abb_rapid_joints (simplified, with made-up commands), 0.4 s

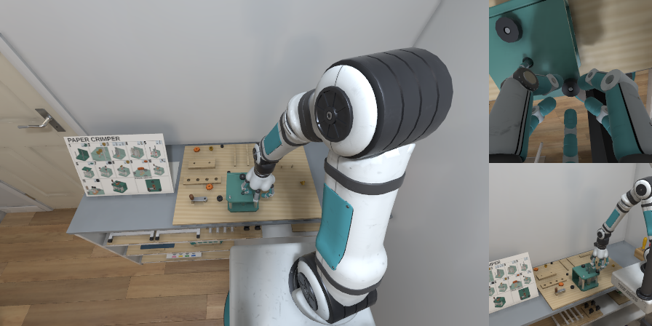R joints -16 16 136 7 26 168, 409 114 172, 2 6 -100, -93 -36 -4, 40, tips 0 -28 147, 26 -8 147, 16 22 147, -17 23 147, -26 -9 147. Torso joints 768. Base. Camera 16 184 905, 59 -3 -81, -5 -100 0
MoveAbsJ [-15.7,15.8,136.5,7.4,25.7,168.0], v10, fine, tool0;
g_MoveTo 40.2;
Set_thumb [0.0,-28.3,146.9];
Set_index [26.5,-8.2,146.5];
Set_middle [16.2,22.4,146.7];
Set_ring [-16.6,22.8,146.7];
Set_little [-26.5,-8.8,146.6];
Set_torso [767.9];
Set_base [0.0,0.0,0.0];

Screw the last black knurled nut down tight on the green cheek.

MoveAbsJ [-20.3,13.8,131.8,12.4,31.4,145.5], v200, fine, tool0;
g_MoveTo 73.2;
Set_thumb [0.0,-46.0,147.0];
Set_index [43.9,-14.0,146.7];
Set_middle [26.8,37.3,146.7];
Set_ring [-27.0,36.9,146.8];
Set_little [-43.2,-14.1,146.6];
Set_base [0.1,0.0,0.0];
